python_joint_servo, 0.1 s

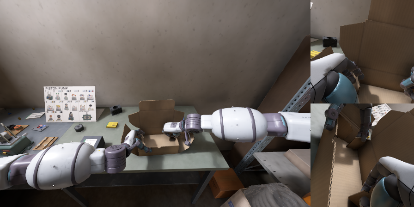R joints 111 50 -111 111 48 -30 16, 707 -105 35, 30 -8 -95, 44 89 7, 0, tips 21 46 134, 28 64 136, 9 57 75. L joints 84 54 -91 130 2 -65 136, 635 66 69, 35 -58 -73, -89 -45 -7, 108, tips 26 13 150, 33 -114 155, 4 -117 154. Torso joints 462. Base. Head 0 33. Camera 213 0 621, 84 0 -54, 0 -100 0
right.servo_j([1.942, 0.866, -1.939, 1.945, 0.845, -0.530, 0.284])
right.gripper.move(0.000)
right.move_thumb(0.021, 0.046, 0.134)
right.move_index(0.028, 0.064, 0.136)
right.move_middle(0.009, 0.057, 0.075)
left.servo_j([1.468, 0.944, -1.586, 2.273, 0.035, -1.129, 2.376])
left.gripper.move(0.108)
left.move_thumb(0.026, 0.013, 0.150)
left.move_index(0.033, -0.114, 0.155)
left.move_middle(0.004, -0.117, 0.154)
torso.move(0.462)
base.move(0.000, 0.000, 0.000)
head.move(-0.001, 0.575)

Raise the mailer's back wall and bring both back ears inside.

right.servo_j([2.042, 0.857, -2.062, 1.922, 1.008, -0.405, 0.080])
right.move_thumb(0.021, 0.045, 0.134)
right.move_index(0.028, 0.065, 0.136)
right.move_middle(0.009, 0.056, 0.076)
left.servo_j([1.464, 0.939, -1.589, 2.261, 0.034, -1.125, 2.377])
left.gripper.move(0.093)
left.move_thumb(0.022, 0.003, 0.152)
left.move_index(0.030, -0.105, 0.155)
left.move_middle(0.006, -0.110, 0.154)
